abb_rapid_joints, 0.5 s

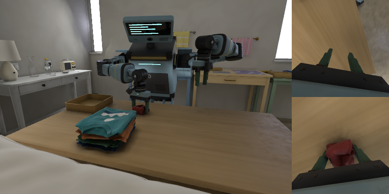R joints 119 3 -92 77 86 -86 87, 528 45 15, 0 -1 -100, -22 -98 0, 75. L joints 154 68 -106 111 105 -98 92, 461 369 184, 0 0 -100, -77 64 0, 50. Torso joints 300. Base. Camera 1383 343 354, -92 -28 -27, -29 96 0
T_ROB_R: MoveAbsJ [119.1,3.2,-92.5,77.0,85.6,-86.5,86.8], vmax, fine, tool0;
T_ROB_R: g_MoveTo 75.3;
T_ROB_L: MoveAbsJ [153.9,68.1,-105.6,110.5,104.6,-97.8,91.9], vmax, fine, tool0;
T_ROB_L: g_MoveTo 50.3;
Set_torso [300.5];
Set_base [0.0,0.0,0.0];

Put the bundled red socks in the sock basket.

T_ROB_R: g_MoveTo 69.4;
